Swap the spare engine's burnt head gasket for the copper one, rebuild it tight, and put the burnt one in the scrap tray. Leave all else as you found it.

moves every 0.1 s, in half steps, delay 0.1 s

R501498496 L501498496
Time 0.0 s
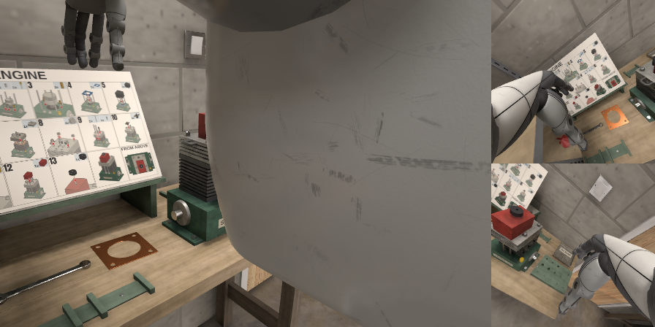C517 R547509465500600500426500567104t509490633i525612635m507613635r489613631e628421397 L442499389500600500574500433104t509510633i525388635m506387635r489387631e422410304

E509497
E530490
E552483
E560481
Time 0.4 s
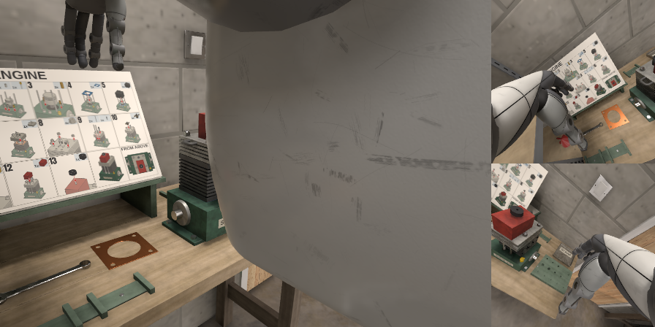C517 R547509465500600500426500567104t509490633i525612635m507613635r489613631e628421397 L442499389500600500574500433104t509510633i525388635m506387635r489387631e422410304

E546485
hold
hold
hold
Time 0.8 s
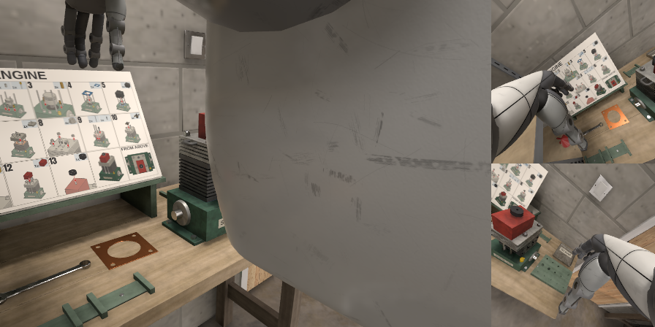C517 R547509465500600500426500567104t509490633i525612635m507613635r489613631e628421397 L442499389500600500574500433104t509510633i525388635m506387635r489387631e422410304

hold
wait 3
B499495500
B498486499
B496476499
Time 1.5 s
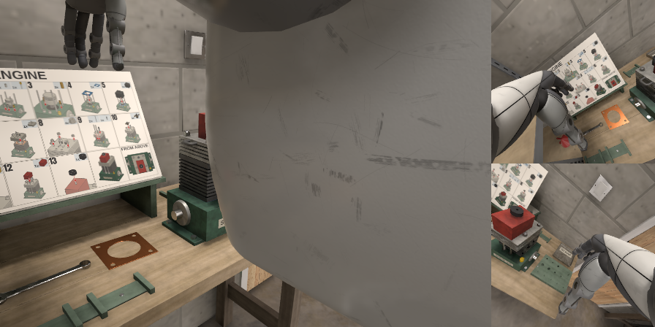C517 R548509465500600500426500567104t509490633i525612635m507613635r489613631e629421397 L442499389500600500574500433104t509510633i525388635m506387635r489387631e422410304

B495466499
B493457499
B492450498
B491445498
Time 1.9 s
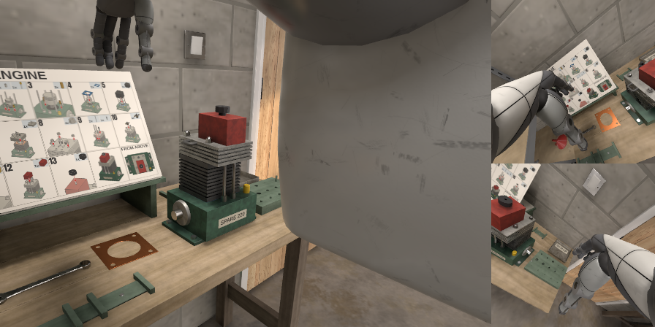C517 R559509474500600500426500568104t509490633i525612635m507613635r489613631e640421405 L453499398500600500574500432104t509510633i525388635m506387635r489387631e433410313

B490441498
B490440498
B490441497
B491443497
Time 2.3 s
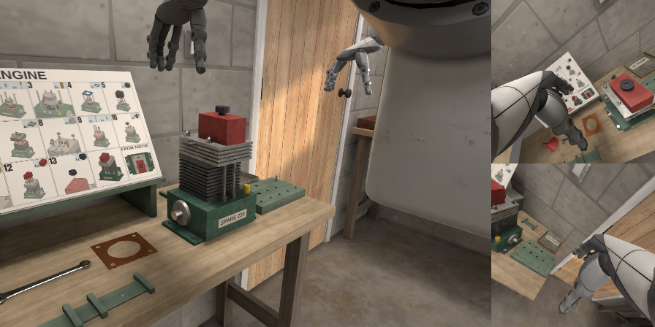C517 R580509489500600500427500568104t509490633i525612635m507613635r489613631e660421420 L474499414500600500573500432104t509510633i525388635m506387635r489387631e452410329

B492447498
B493454499
B494462499
B495471499
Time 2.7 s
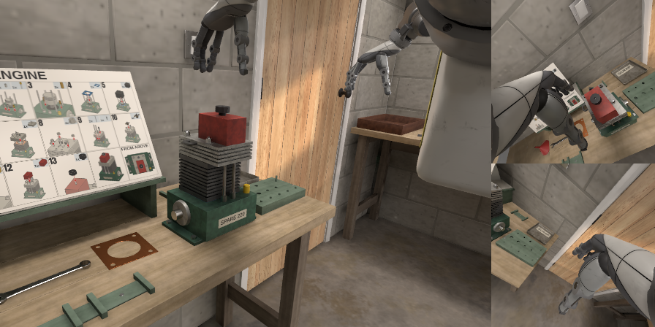C517 R599510503500600499427500569104t509490633i525612635m507613635r489613631e678421433 L493499429500600500573500432104t509510633i525388635m506387635r489387631e470410343

B497482499
B499492499
hold
hold
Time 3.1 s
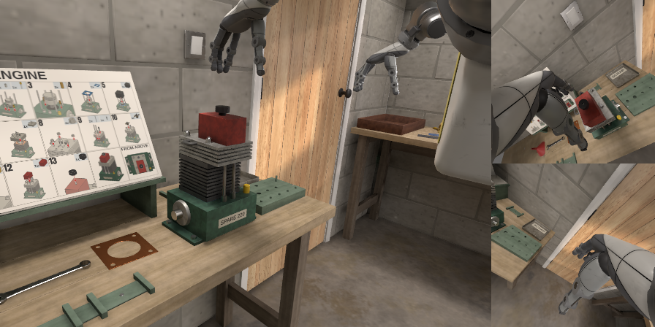C517 R606509509500600499427500569104t509490633i525612635m507613635r489613631e685421438 L500499434500600500573500431104t509510633i525388635m506387635r489387631e477410349

hold
hold
hold
R501498499 L501498499
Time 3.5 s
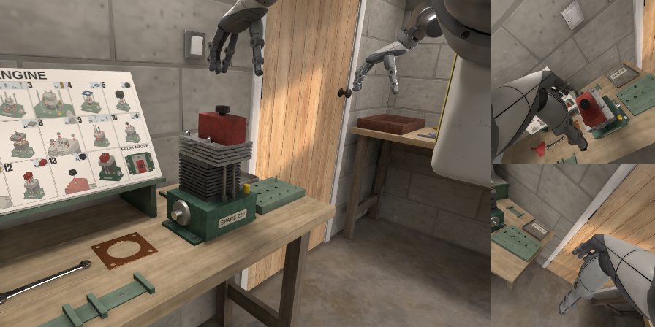C517 R606509508500600500427500569104t509490633i525612635m507613635r489613631e685421438 L499499434500600500573500431104t509510633i525388635m506387635r489387631e477410349

hold
hold
hold
hold
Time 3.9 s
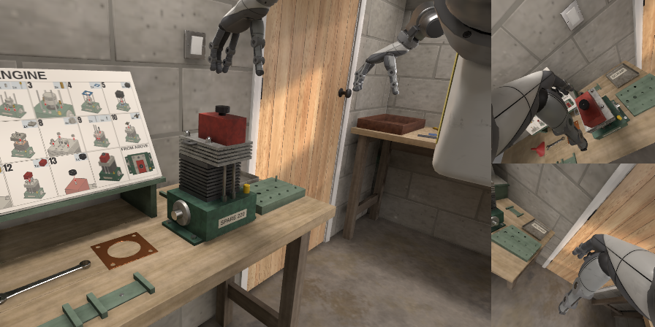C517 R606509508500600500427500569104t509490633i525612635m507613635r489613631e685421438 L499499434500600500573500431104t509510633i525388635m506387635r489387631e477410349

hold
hold
hold
hold
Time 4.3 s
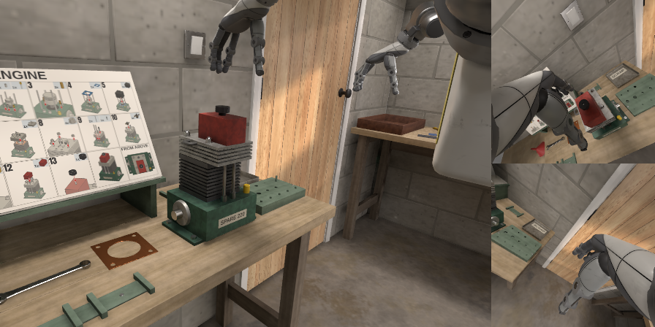C517 R606509508500600500427500569104t509490633i525612635m507613635r489613631e685421438 L499499434500600500573500431104t509510633i525388635m506387635r489387631e477410349

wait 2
L507502496500498494500
L521506494502494484500
L538512491504490472500e486514500
L553514489504484458500e482520498
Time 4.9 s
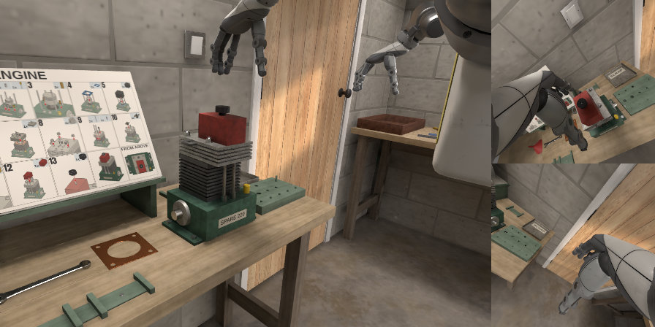C517 R606509508500600500427500569104t509490633i525612635m507613635r489613631e685421438 L501500434505600500574497433104t509510633i525388635m506387635r489387631e476411349

L567510489504476446500e475528494
L579504491505470435500e468536492
L589492493502464424500e462542489
L593474497500454412500e459546486
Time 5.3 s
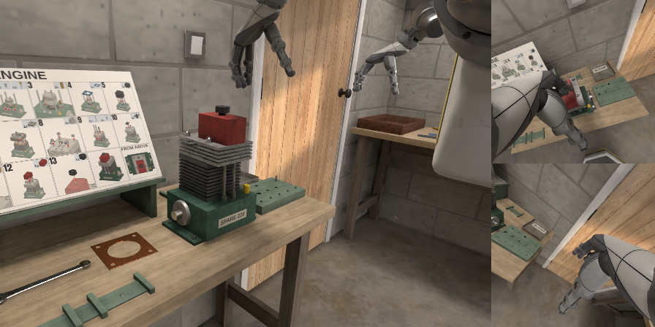C517 R606509508500600500427500569104t509490633i525612635m507613635r489613631e685421438 L517502433540592507578470445104t509510633i525388635m506387635r489387631e472416348

L588456505497446404500e455554482
L575436515493438397500e451560477
L555418523486430389500e450566473
L525404535481424383500e451570469
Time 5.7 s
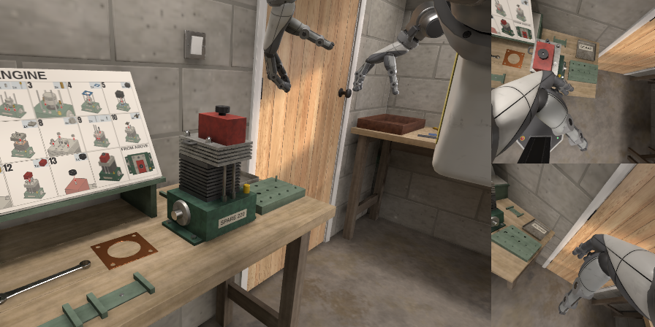C517 R606509508500600500427500569104t509490633i525612635m507613635r489613631e685421438 L537492436581550530557422473104t509510633i525388635m506387635r489387631e464425344

L487398545474418379500e451574463
L446398548468414376500e453574456
L407406544464412375500e458568449
L370418537464410375500e462558440
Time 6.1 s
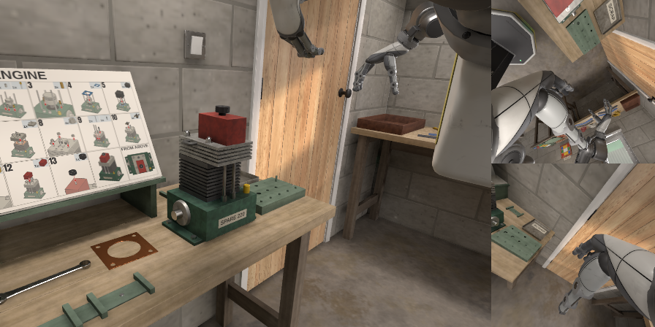C517 R606509508500600500427500569104t509490633i525612635m507613635r489613631e685421438 L535469447566492575482402505104t509510633i525388635m506387635r489387631e455437337

L344440524460408376500
L327468507458408377500
L324498485458410380500
L328530464456412384500e482530426
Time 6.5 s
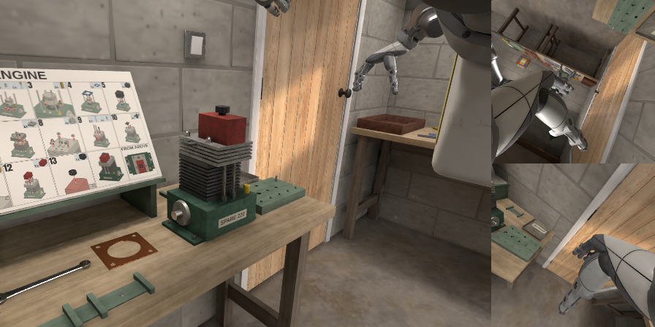C517 R606509508500600500427500569104t509490633i525612635m507613635r489613631e685421438 L502456454493492599412454490104t509510633i525388635m506387635r489387631e449444323

L343556445456416390500
L366578426456418396500
L389588412457420403500e495520436
L415592404460426411500e497522445
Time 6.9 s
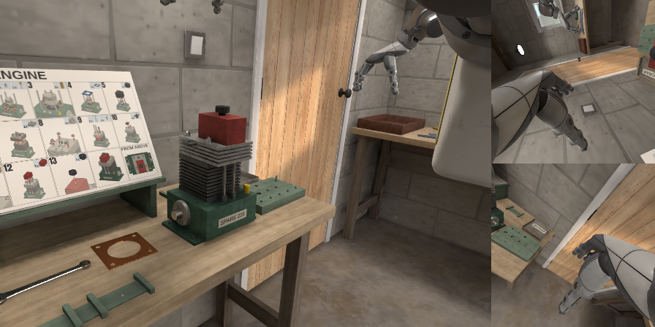C517 R606509508500600500427500569104t509490633i525612635m507613635r489613631e685421438 L467469444452548574422516440104t509510633i525388635m506387635r489387631e446448308

L441592399461432421500e500514448
L459584398462436428500e503506451
L476576402463442438500e504504458
L490564411467450448500e505502465
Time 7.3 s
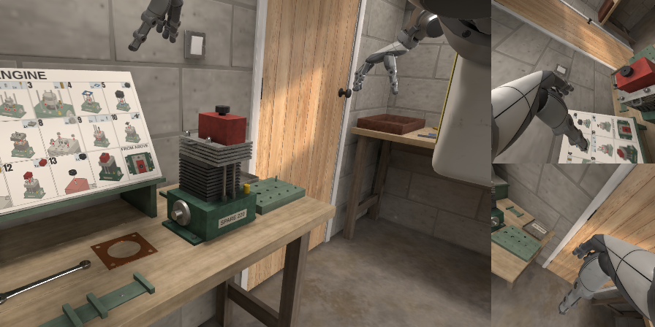C517 R606509508500600500427500569104t509490633i525612635m507613635r489613631e685421439 L454490422467589533476526406104t509510633i525388635m506387635r489387631e446451295

L499552421470460457500e505500473
L503540434474468467500e503500477
L506530448479474475500
L505520465486482483500
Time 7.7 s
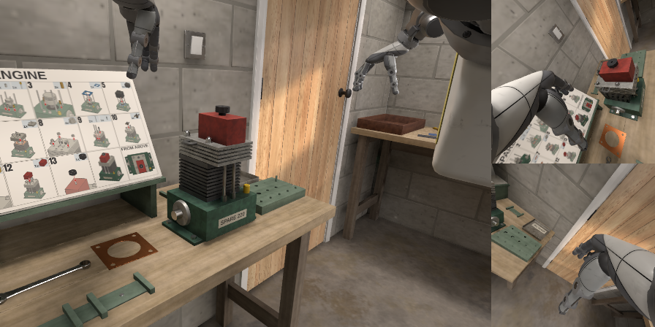C517 R606509508500600500427500569104t509490633i525612635m507613635r489613631e685421438 L454502405493599507511508401104t509510633i525388635m506387635r489387631e447452288

L503508480
hold
hold
hold
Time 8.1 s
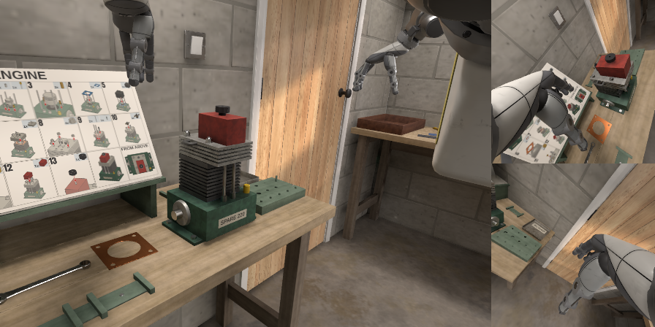C517 R606509508500600500427500569104t509490633i525612635m507613635r489613631e685421439 L455505400500600500519500402104t509510633i525388635m506387635r489387631e448451286

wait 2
L502498496
hold
L502498496
hold
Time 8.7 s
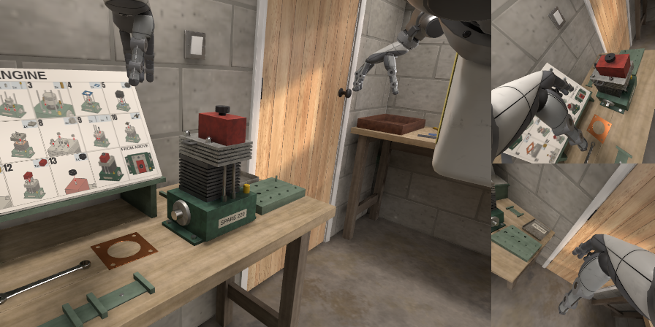C517 R606509508500600500427500569104t509490633i525612635m507613635r489613631e685421439 L455505400500600500519500402104t509510633i525388635m506387635r489387631e448451286

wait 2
R500500497
R494502497497502503500
R483508497493504504500e504526521
R472514496490506507500e506542533 L500498497
R459520495487508507500e506554544
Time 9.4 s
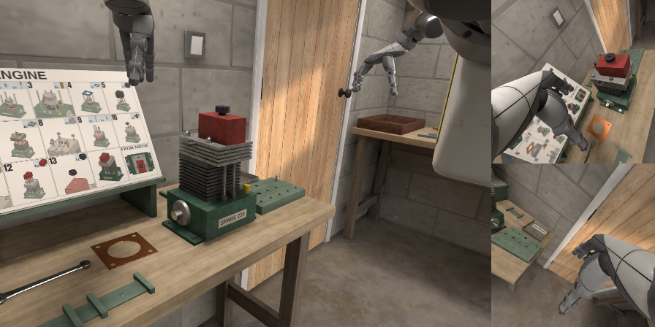C517 R604510508498600497428501570104t509490633i525612635m507613635r489613631e686423440 L455505400500600500519500402104t509510633i525388635m506387635r489387631e448451286

R447524490483510508500e499560554
R430524487480512508500e488568563
R414524482479512506500e475576573
R397520476477510505500e461578581
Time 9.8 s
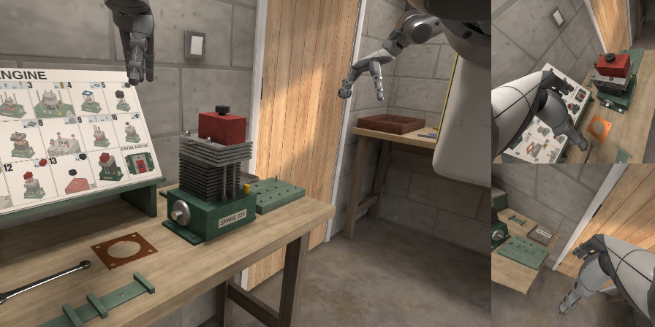C517 R593515506492599485433506574104t509490633i525612635m507613635r489613631e685435451 L455505400500600500519500402104t509510633i525388635m506387635r489387631e448451286

R382516468477508505500e443576585
R370510458479508501500e418572588
R360498448483506497500e397564586
R356488438486506494500e382548579
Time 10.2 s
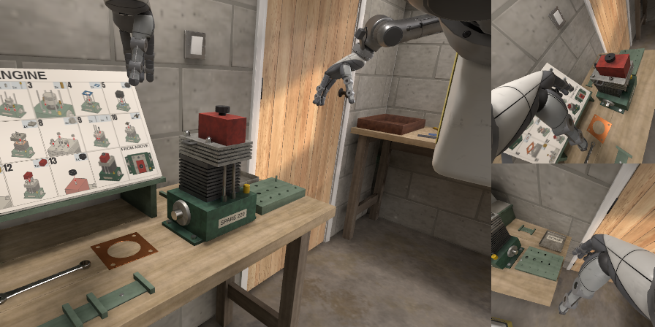C517 R568519500489594469438518577104t509490633i525612635m507613635r489613631e674451468 L455505400500600500519500402104t509510633i525388635m506387635r489387631e448451286

R353478430492504491500e365532570
R356468421499504490500e350512557
R362458413505504487500e339496542
R372450409510506488500e335484527
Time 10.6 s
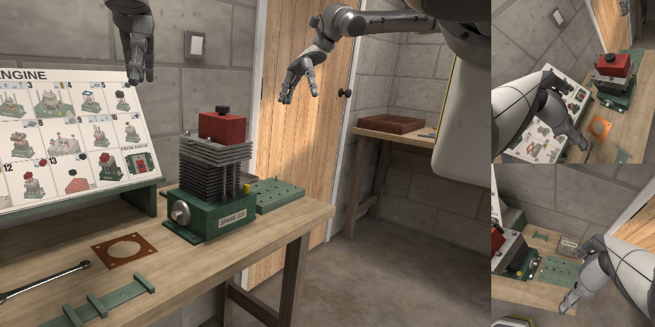C517 R537516486493593463443527577104t509490633i525612635m507613635r489613631e646458482 L455505400500600500519500402104t509510633i525388635m506387635r489387631e448451286

R384448406514506489500e341472510
R398446407520506492500e347460493
R413444411524506494500e358452478
R427446417526506495500e369452467
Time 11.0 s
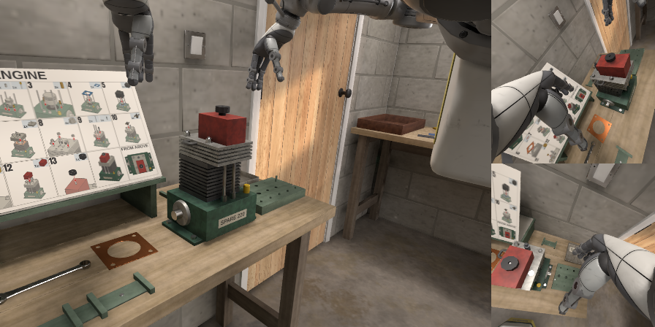C517 R512505467500596472449524583104t509490633i525612635m507613635r489613631e613451485 L454505400500600500519500402104t509510633i525388635m506387635r489387631e448451286

R441450423526506498500e389454462
R452456432523506501500e406458459
R463462444521506502500e425462461
R474470455518504502500
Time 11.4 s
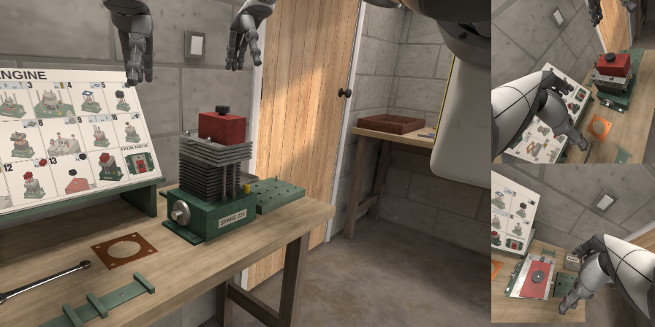C517 R497494450501600492454508589104t509490633i525612635m507613635r489613631e586439475 L454505399500600500519500402104t509510633i525388635m506387635r489387631e448451286

R485478470513502502500
R493488484
R500494494501500501500
hold
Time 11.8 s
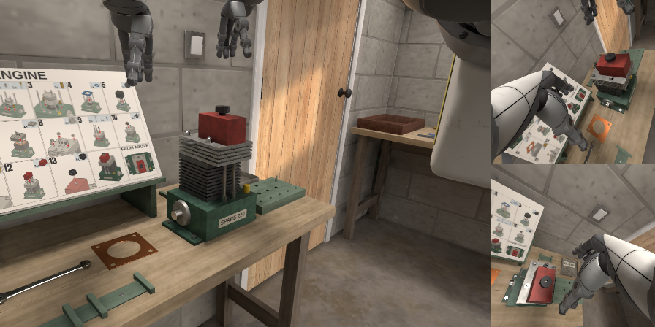C517 R494490445500600500456500590104t509490633i525612635m506613635r489613631e581436472 L454505399500600500519500402104t509510633i525388635m506387635r489387631e448451286

R504498499500500500500
hold
R503500500
R503510500e497512500 L503508500e498514507
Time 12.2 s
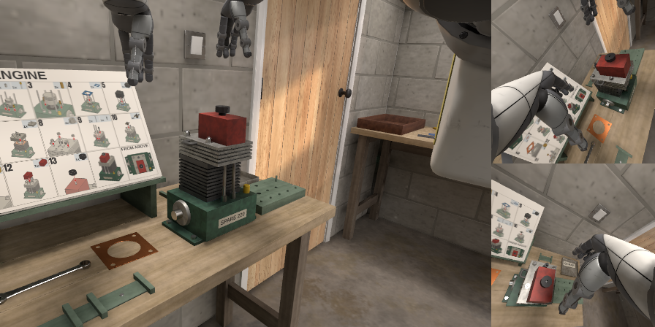C517 R494490445500600500456500590104t509490633i525612635m506613635r489613631e580436472 L454505399500600500519500402104t509510633i525388635m506387635r489387631e448451286

R503526500e499528499 L503526500e498530507
R503538500e499542499 L503540500e498544507
R504542502e499548501 L503542500e498546507
R504534502e499540501 L503532500e498538507
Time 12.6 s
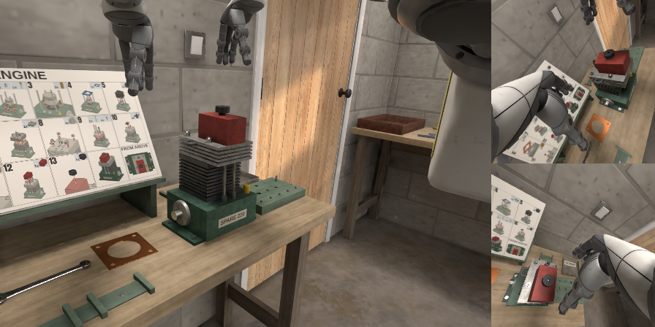C517 R494495445500600500456500590104t509490633i525612635m507613635r489613631e580441472 L454510399500600500519500402104t509510633i525388635m506387635r489387631e448456286

R504518499e497524500 L504518499e498522507
Le500506506
hold
hold
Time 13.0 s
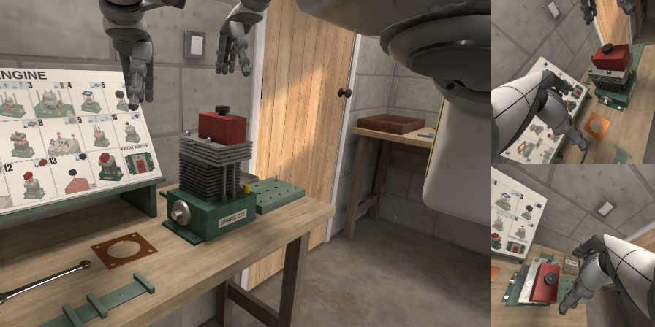C517 R494500445500600500456500590104t509490633i525612635m506613635r489613631e580446472 L454515399500600500519500402104t509510633i525388635m506387635r489387631e448461286

hold
hold
Li499500500m500503500
Li497500500m499521497r499514501
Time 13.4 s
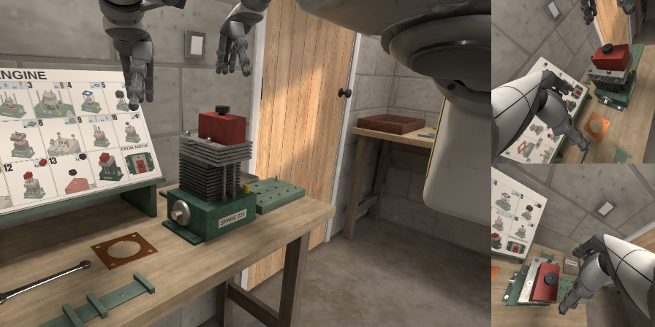C517 R494500445500600500456500590104t509490633i525612635m506613635r489613631e580446472 L454515399500600500519500402104t509510633i525388635m506387635r489387631e448461286

Li494500500m499551481r499542493
Li493500500m500557455r500564464
Lm501537453r501548446
Lm501512469r502522456
